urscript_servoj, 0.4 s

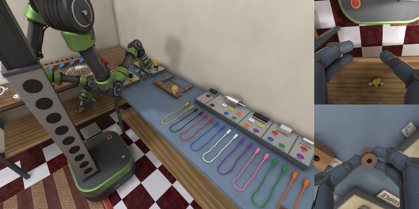R joints -31 11 105 -35 -101 -118, 502 -30 860, -6 6 -100, -74 67 8, 14, tips 0 -15 144, 12 18 146, -12 16 146. L joints -7 -39 104 0 -104 0, 104 219 619, 0 0 -100, -99 12 0, 40, tips 0 29 145, 12 -28 147, -12 -28 146. Torso joints 596. Base. Camera -31 -824 1413, 48 59 -65, 77 -64 0
servoj([-0.5446, 0.1928, 1.8260, -0.6045, -1.7658, -2.0523]) # right
rq_move(226) # right
set_thumb([0.000, -0.015, 0.144]) # right
set_index([0.012, 0.018, 0.146]) # right
set_middle([-0.012, 0.016, 0.146]) # right
servoj([-0.1146, -0.6811, 1.8098, -0.0029, -1.8180, -0.0067]) # left
rq_move(174) # left
set_thumb([0.000, 0.029, 0.145]) # left
set_index([0.012, -0.028, 0.147]) # left
set_middle([-0.012, -0.028, 0.146]) # left
set_torso([0.596])
set_base([0.000, 0.000, 0.0000])

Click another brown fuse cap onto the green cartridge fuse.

servoj([-0.7810, 0.3309, 1.7349, -0.6198, -1.8148, -2.0675]) # right
rq_move(254) # right
set_thumb([0.000, 0.013, 0.129]) # right
set_index([0.012, -0.007, 0.135]) # right
set_middle([-0.012, -0.008, 0.135]) # right
set_base([0.000, 0.000, 0.0002])
